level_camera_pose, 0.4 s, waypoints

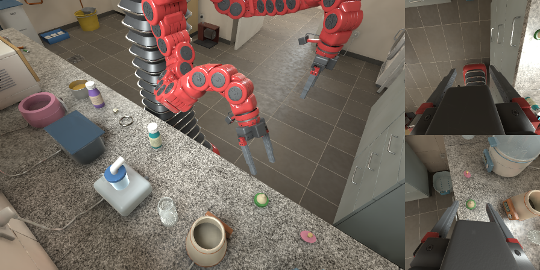R 196 527 343, 36 77 -53, -82 0 -57, 67. L 395 448 618, 0 100 0, -61 0 -79, 80. Camera 703, 2 76 65, 100 -3 0
R549632336536577447418500443067 L599612405500600500439500421080

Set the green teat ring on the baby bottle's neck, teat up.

R549657336 L599637405500600500439500421080
